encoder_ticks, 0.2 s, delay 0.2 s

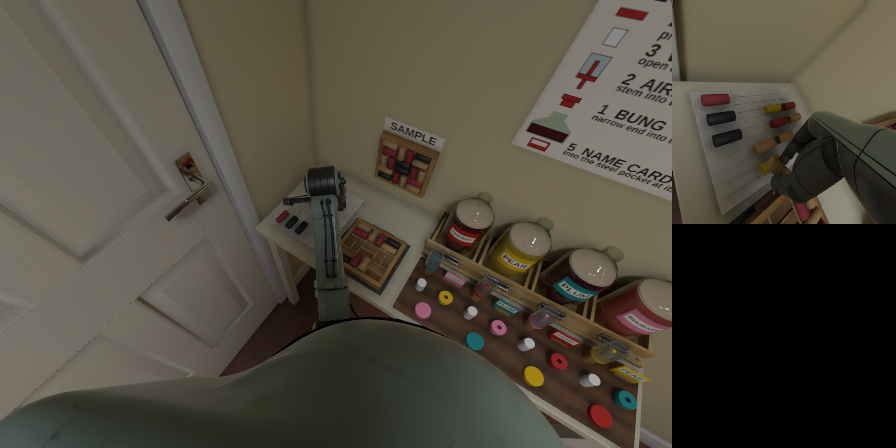R joints -27 19 103 -10 -96 2, 583 230 74, -13 -18 -98, 93 31 -18, 7, tips 20 38 149, 21 74 150, 8 53 76, -13 51 68. Torso joints 552. Base. Head 21 55. Camera 97 26 802, 54 21 -82, 36 -93 0
1742,2261,3223,1937,953,2074,7,20,38,149,21,74,150,8,53,76,-13,51,68,552,0,0,2048,2290,2673

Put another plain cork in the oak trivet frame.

1750,2212,3296,1824,831,2276,0,20,45,147,22,68,148,8,53,76,-13,51,68,552,0,0,2048,2290,2673
